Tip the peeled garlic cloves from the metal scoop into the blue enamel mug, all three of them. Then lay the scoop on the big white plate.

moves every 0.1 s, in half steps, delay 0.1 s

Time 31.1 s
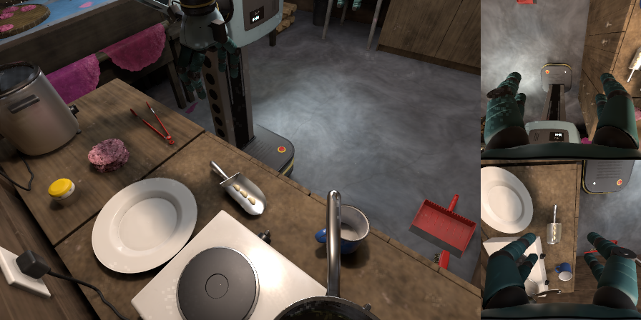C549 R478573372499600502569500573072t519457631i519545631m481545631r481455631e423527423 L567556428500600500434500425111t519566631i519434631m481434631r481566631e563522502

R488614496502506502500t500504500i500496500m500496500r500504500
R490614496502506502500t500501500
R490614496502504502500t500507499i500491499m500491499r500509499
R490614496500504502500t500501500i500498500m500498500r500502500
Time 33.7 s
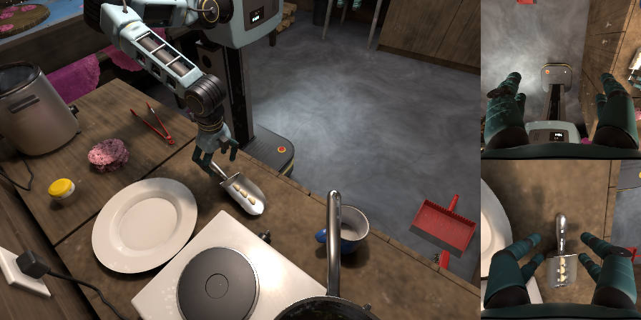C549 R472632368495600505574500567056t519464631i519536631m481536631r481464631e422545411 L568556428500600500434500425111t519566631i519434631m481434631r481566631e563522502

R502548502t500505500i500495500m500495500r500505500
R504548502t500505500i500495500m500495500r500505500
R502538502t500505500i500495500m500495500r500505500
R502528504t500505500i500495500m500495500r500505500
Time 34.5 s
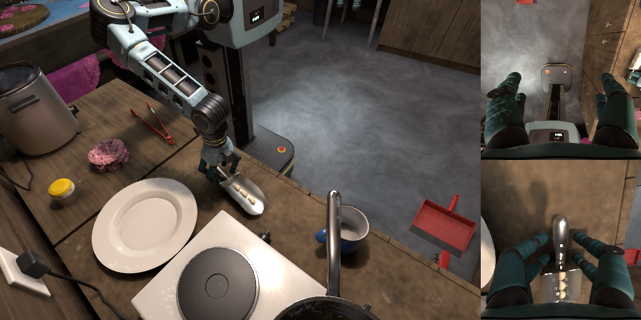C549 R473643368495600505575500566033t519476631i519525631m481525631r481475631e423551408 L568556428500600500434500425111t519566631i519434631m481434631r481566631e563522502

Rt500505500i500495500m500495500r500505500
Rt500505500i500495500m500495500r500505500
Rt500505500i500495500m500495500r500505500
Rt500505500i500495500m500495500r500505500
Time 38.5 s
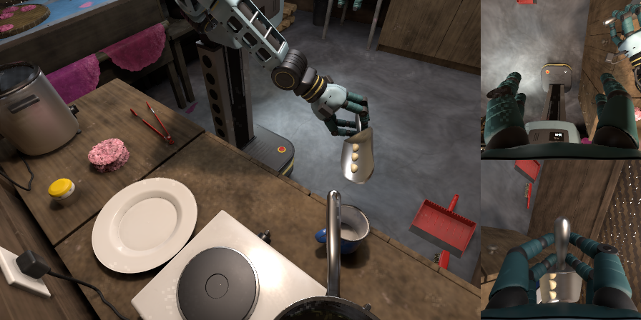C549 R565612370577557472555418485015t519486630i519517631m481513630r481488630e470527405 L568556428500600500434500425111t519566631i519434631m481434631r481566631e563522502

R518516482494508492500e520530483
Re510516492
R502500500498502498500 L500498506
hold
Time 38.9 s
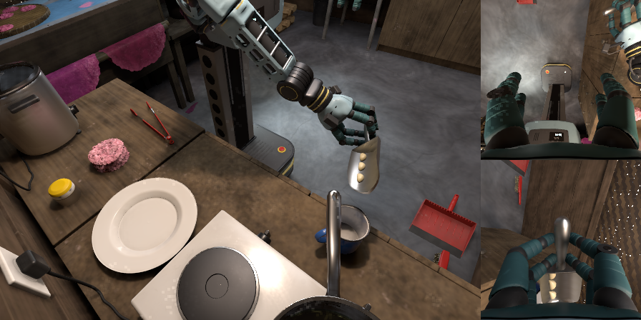C549 R567614367578554468552416485015t519486630i519517631m481513630r481488630e473530403 L568556428500600500434500425111t519566631i519434631m481434631r481566631e563522502

hold
R494492490508500496500
R489486478520500491500
R483478464530500487500
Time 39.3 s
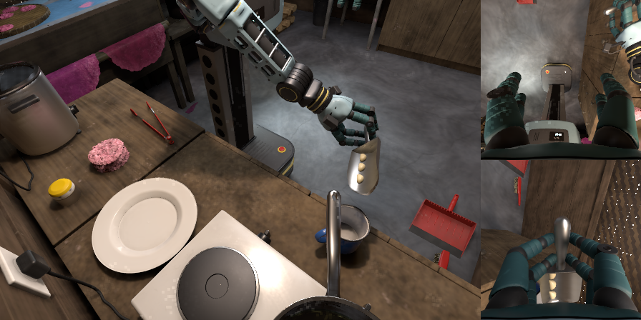C549 R567614366580553471550415481015t519486630i519517631m481513630r481488630e468534401 L568556428500600500434500425111t519566631i519434631m481434631r481566631e563522502

R477474453536500483500
R473472449538500483500e411604470
R471470447540500483500e434586482
R475464453540500481500e464562489
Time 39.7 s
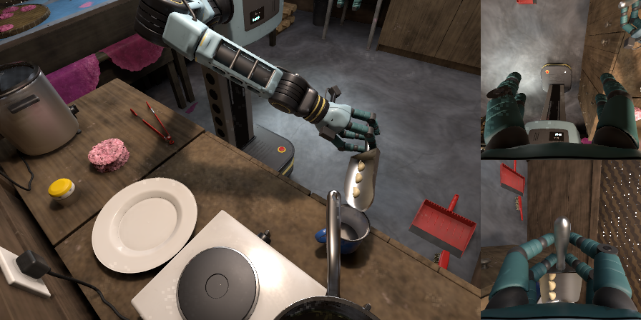C549 R563610357584551483542418461015t519486630i519517631m481513630r481488630e452550395 L567556428500600500434500425111t519566631i519434631m481434631r481566631e563522502

R479462459541500479500e480544493
R481462462541500479500e496524496
R481462460540500481500e508514496
R481462458540500481500e520506495
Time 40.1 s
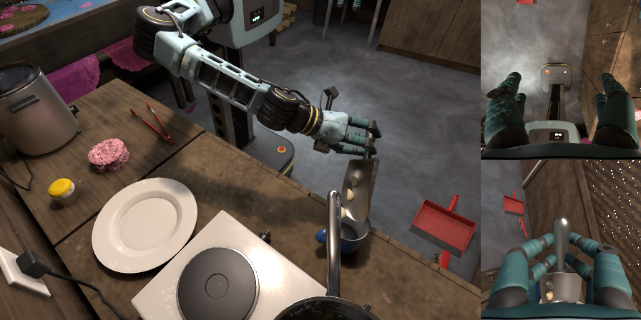C549 R559603350590543496532427440015t519486630i519517631m481513630r481488630e450555394 L567556428500600500434500425111t519566631i519434631m481434631r481566631e563522502

R479464457540500481500e530502493
R479466455540500481500e538502493
R479468455538500483500e540506495
R483474462532502485500e542508493
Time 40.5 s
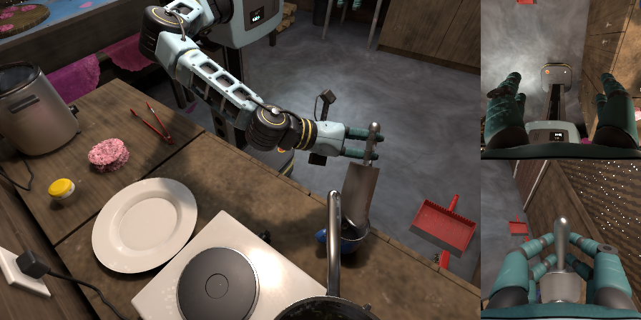C549 R555597341594532506525441423015t519486630i519517631m481513630r481488630e455556393 L568556428500600500434500425111t519566631i519434631m481434631r481566631e563522502

R487480472524502489500e540502495
R492486484
hold
hold
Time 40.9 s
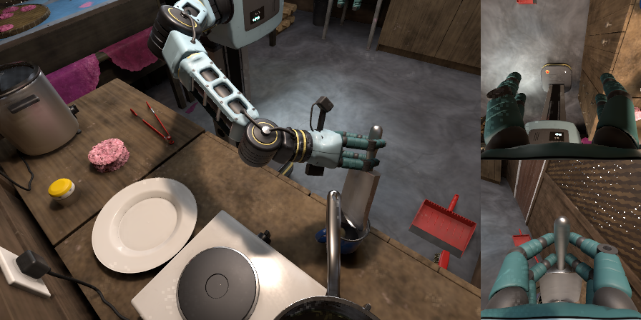C549 R554595337596527509522449417015t519486630i519517631m481513630r481488630e460556393 L568556428500600500434500425111t519566631i519434631m481434631r481566631e563522502

hold
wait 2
R487484524500498504500e488478504
R473470543500494508500e464456515
R452462573502492514500
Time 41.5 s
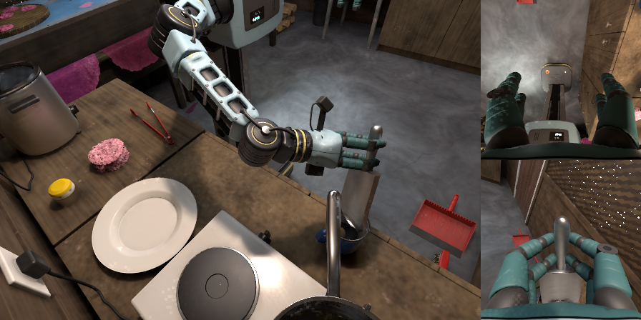C549 R553594338596527509522449417015t519486630i519517631m481513630r481488630e459555393 L568556428500600500434500425111t519566631i519434631m481434631r481566631e563522502

R434466590501490520500
R416476594499490524500
R400488583495492528500
R386500561491498532500
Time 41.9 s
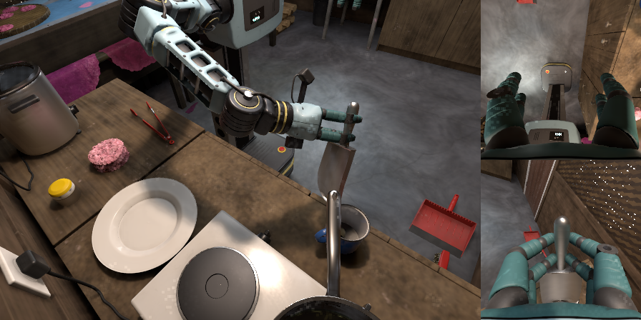C549 R541589353591539513532452418015t519486630i519517631m481513630r481488630e439543402 L567556428500600500434500425111t519566631i519434631m481434631r481566631e563522502

R379510541489502534500
R373516523489508536500
R370520511489512538500
R370524499489514538500
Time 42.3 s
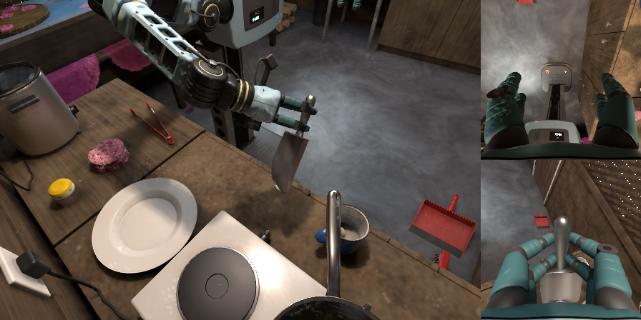C549 R519591359582556507538454420015t519486630i519517631m481513630r481488630e428533414 L567556428500600500434500425111t519566631i519434631m481434631r481566631e563522502

R372528493491514540500
R374534489493512540500
R376540487495510542500
R378544485497506542500
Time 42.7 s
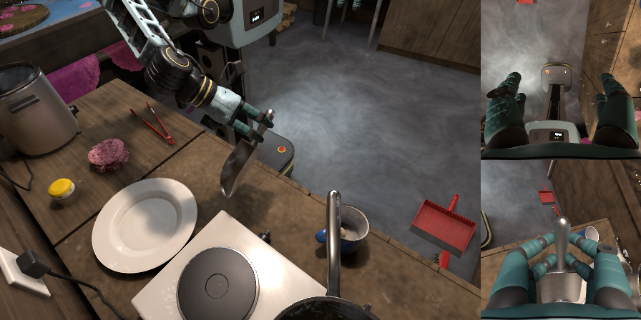C549 R496597358568573497541459418015t519486630i519517631m481513630r481488630e427524422 L567556428500600500434500425111t519566631i519434631m481434631r481566631e563522502

R382548481499504544500
R384554479501502544500e526492485
R389560477503502544500t500523488m500464475r500536475
R391564477505500544500
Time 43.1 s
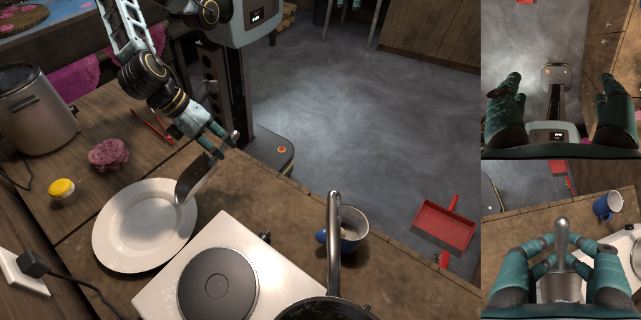C549 R478605354550586496547468417015t519486630i519517631m481513630r481488630e430522422 L567556428500600500434500425111t519566631i519434631m481434631r481566631e563522502

R395568475507498544500
R399574475507498542500
R405578476507498542500
R414578480505500538500
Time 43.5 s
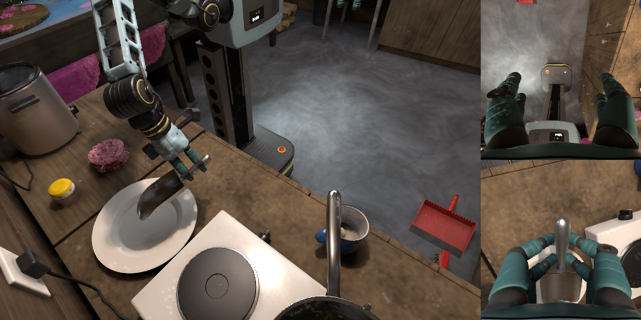C549 R456620349525597501554487417015t519486630i519517631m481513630r481488630e437527413 L567556428500600500434500425111t519566631i519434631m481434631r481566631e563522502

R426576484503500532500
R448564489501500522500
R468550495502500514500
R486530500500500508500
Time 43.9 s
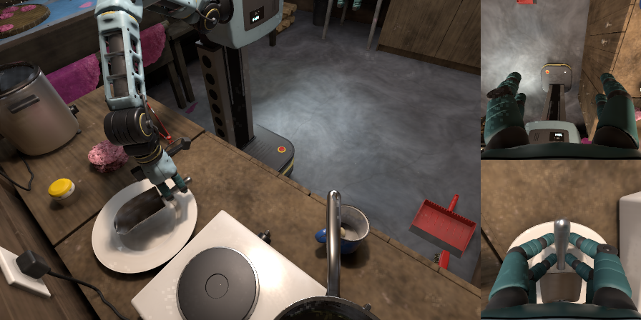C549 R445632346509600504555498417015t519486630i519517631m481513630r481488630e439532407 L567556428500600500434500425111t519566631i519434631m481434631r481566631e563522502

R494512502
hold
hold
hold
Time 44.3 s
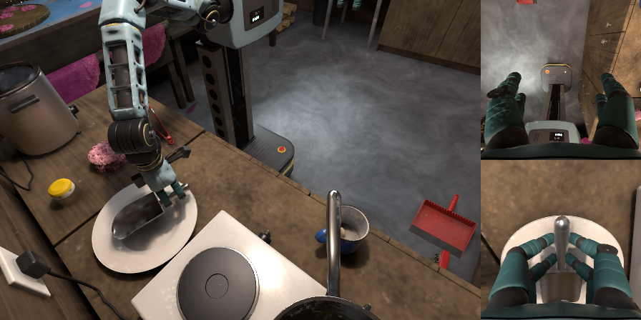C549 R443636346506600504555500417015t519486630i519517631m481513630r481488630e440534405 L568556428500600500434500425111t519566631i519434631m481434631r481566631e563522502

R500510502
R500520502
R500524504
R500520502
R500514504
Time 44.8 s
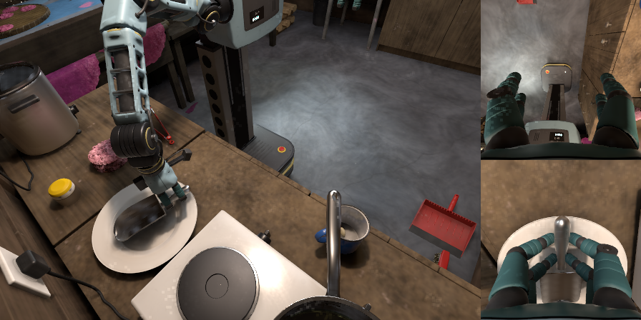C549 R443639346506600504555500417015t519486630i519517631m481513630r481488630e440536404 L567556428500600500434500425111t519566631i519434631m481434631r481566631e563522502

R500508504
hold
hold
R500498502t500523489i500462475
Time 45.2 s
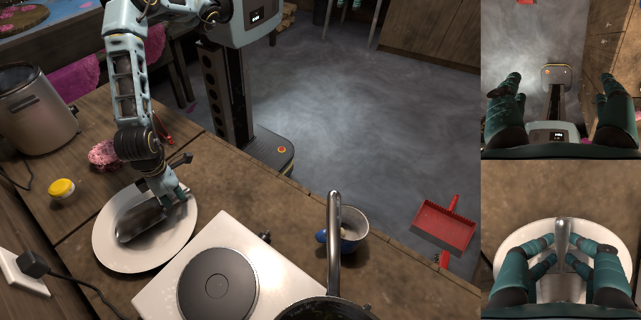C549 R443641346505600504555500417015t519486630i519517631m481513630r481488630e440538404 L567556428500600500434500425111t519566631i519434631m481434631r481566631e563522502

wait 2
R500496502t500512495i500479490m500480490r500520490
R500494502t500500499i500501500m500501500r500501500
R500492502t500498500i500502500m500502500r500498500
R500492504t500496500i500504500m500504500r500496500
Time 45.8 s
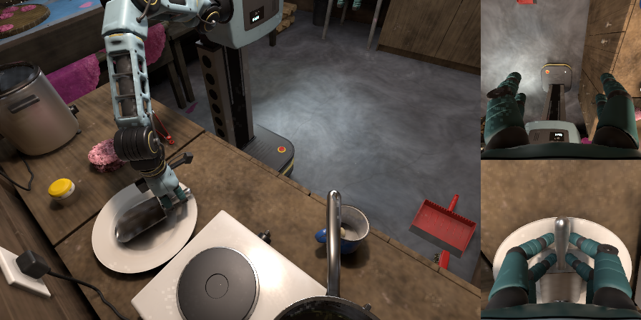C549 R443641346505600504555500417019t519484630i519519631m481515631r481486631e440537404 L567556428500600500434500425111t519566631i519434631m481434631r481566631e563522502

R500486504t500489501i500510500m500512500r500487500
R500478504t500476501i500523500m500526500r500473500
R500462502t500480500i500519500m500523500r500477500
R500446504t500487500i500513500m500515500
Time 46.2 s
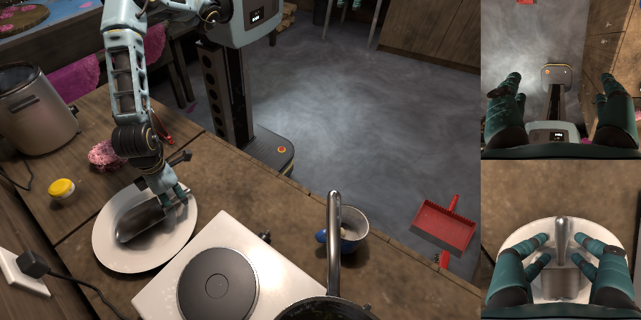C549 R443638346506600504555500417055t519464631i519535631m481534631r481466631e440535405 L567556428500600500434500425111t519566631i519434631m481434631r481566631e563522502

R500426502r500494500
R500414504
R500410502
R500416502
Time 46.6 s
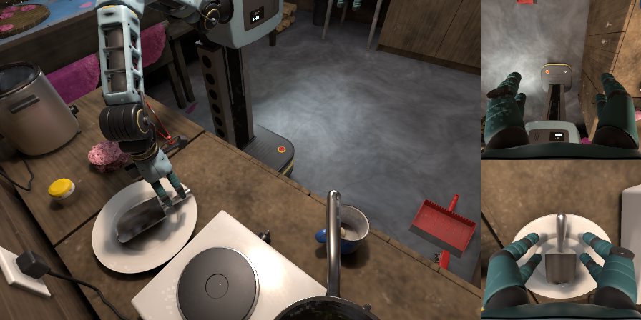C549 R443624346506600504555500417063t519460631i519540631m481539631r481460631e441528410 L567556428500600500434500425111t519566631i519434631m481434631r481566631e563522502

R500434502
R500452502
R500474504
hold
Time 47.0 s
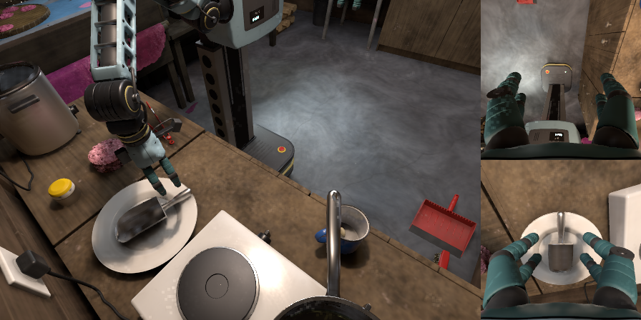C549 R443615346506600504555500417064t519460631i519540631m481539631r481460631e442524412 L567556428500600500434500425111t519566631i519434631m481434631r481566631e563522502

hold
hold
hold
hold
